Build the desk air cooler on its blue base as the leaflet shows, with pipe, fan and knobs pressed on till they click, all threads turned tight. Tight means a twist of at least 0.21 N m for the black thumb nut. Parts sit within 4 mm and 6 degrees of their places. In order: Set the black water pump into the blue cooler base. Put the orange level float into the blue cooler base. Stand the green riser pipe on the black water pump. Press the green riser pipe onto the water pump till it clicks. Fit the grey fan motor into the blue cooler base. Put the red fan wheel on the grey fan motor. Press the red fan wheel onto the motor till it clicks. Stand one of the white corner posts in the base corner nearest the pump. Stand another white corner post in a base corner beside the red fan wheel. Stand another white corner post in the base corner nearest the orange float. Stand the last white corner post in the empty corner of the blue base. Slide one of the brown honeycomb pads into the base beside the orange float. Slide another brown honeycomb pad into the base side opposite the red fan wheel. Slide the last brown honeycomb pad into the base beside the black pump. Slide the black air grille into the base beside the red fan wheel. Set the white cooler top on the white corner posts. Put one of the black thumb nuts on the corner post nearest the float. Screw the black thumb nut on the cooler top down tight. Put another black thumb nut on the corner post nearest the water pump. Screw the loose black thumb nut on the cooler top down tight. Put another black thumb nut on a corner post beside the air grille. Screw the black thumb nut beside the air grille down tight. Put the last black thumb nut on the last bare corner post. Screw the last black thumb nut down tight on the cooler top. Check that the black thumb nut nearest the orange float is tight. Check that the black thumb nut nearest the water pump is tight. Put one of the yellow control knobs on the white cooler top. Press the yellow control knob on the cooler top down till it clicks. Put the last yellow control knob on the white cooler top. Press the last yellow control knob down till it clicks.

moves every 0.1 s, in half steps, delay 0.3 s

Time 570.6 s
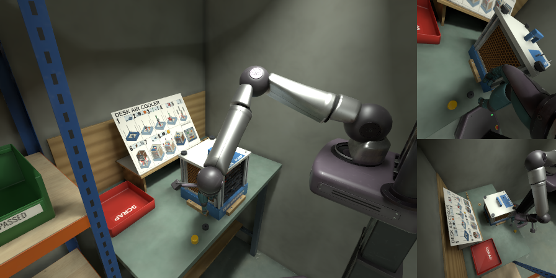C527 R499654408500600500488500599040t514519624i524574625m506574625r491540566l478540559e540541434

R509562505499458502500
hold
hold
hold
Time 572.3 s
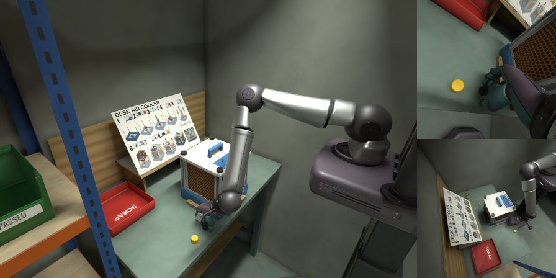C527 R500680409500600500441500581040t514519624i524574625m506574625r491540566l478540559e538556435

Rt500505500i500496500m500495500
Rt500504500i500496500m500495500
Rt500504500i500496500m500495500
Rt500504500i500496500m500495500
Rt500504500i500496500m500495500
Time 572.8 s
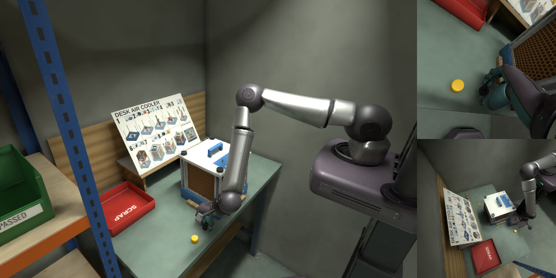C527 R500680409500600500441500581031t515524624i524570625m506569625r491540566l478540559e538556435

Rt500499500i500496500m500500499
Ri500496501m500501500
Rt500503499i500501500m500498499
Rt501511498i499499499m500494499r499500499l500500499
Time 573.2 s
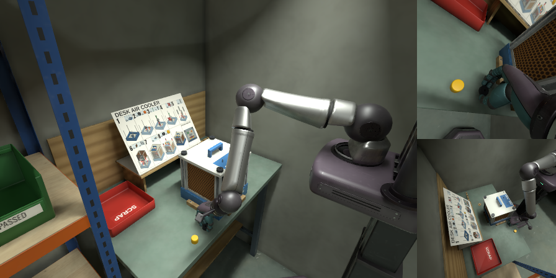C527 R500680409500600500441500581023t515527625i524565625m506565626r491540566l478540559e538556435

Rt501515497i499496498m500492498r500500497l501500497
R503494499r500500497
R501468498500496500500i499494498r500500497
R499436497500492500500r500500497l500500498
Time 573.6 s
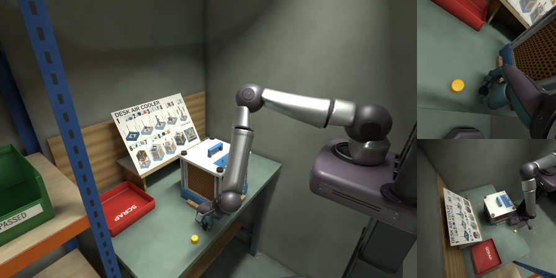C527 R500680409500600500441500581022t515527624i524564625m506564625r490540566l478540559e538556435

R495392497500482500500l500500498e525406517
R493358496500472500500i499495499r500500497l500500498e541374525
R493336500500464500500r500500497l500501498e558354528
R499324506500458500500e577342530
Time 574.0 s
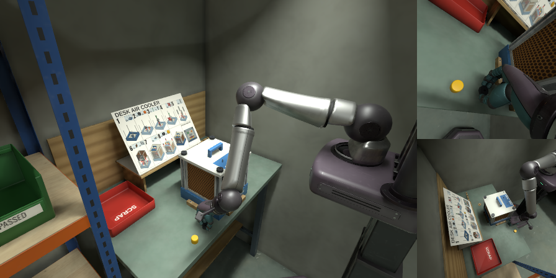C527 R500677409500600500440500580020t515529624i524564625m507564626r490540562l479540556e539553436

R509324517500458500500m499492497r500501498l500501498e596338530
R517324529500456500500t501514496i499493498l500501498e619338527
R532330545500456500500t501516495m499491496
R544338559500456500500t501517495i499492498m500491496r499501499l500501499
